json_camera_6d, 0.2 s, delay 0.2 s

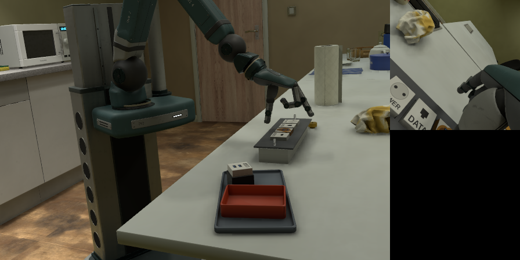R 248 -37 1045, 20 98 8, 88 -14 -45, 71, tips 15 -11 123, 15 105 124, 6 44 75. Base. Camera 318, -8 -97 -24
{"arm": {"position": [0.248, -0.037, 1.045], "rotation": [0.425, -0.159, 0.891, 0.884, -0.141, -0.446], "gripper": 0.071, "thumb": [0.015, -0.011, 0.123], "index": [0.015, 0.105, 0.124], "middle": [0.006, 0.044, 0.075]}, "base": [0.000, 0.000, 0.000]}

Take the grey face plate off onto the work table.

{"arm": {"position": [0.248, -0.037, 1.045], "rotation": [0.425, -0.159, 0.891, 0.884, -0.141, -0.447], "gripper": 0.096, "thumb": [0.016, -0.036, 0.107], "index": [0.022, 0.130, 0.107], "middle": [0.005, 0.130, 0.108]}, "base": [0.000, 0.000, 0.000]}
